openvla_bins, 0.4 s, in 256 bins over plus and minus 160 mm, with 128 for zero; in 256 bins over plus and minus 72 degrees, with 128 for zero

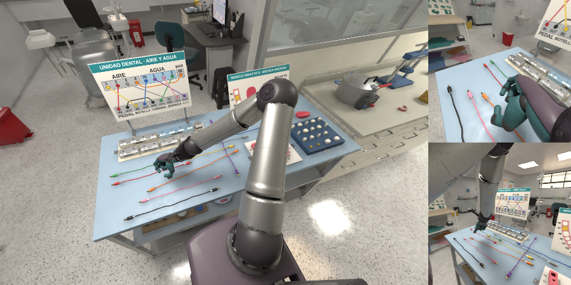R -233 148 775, -27 88 38, -83 -42 38, 13, tips 18 27 107, 18 67 108, 6 44 74, -10 40 66, -22 39 60. Base. Camera 1606, 0 -64 -77

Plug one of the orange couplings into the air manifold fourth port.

102 150 147 130 130 129 34 128 128 128 128 128 128 128 128 128 128 128 128 128 128 128 128 128 128
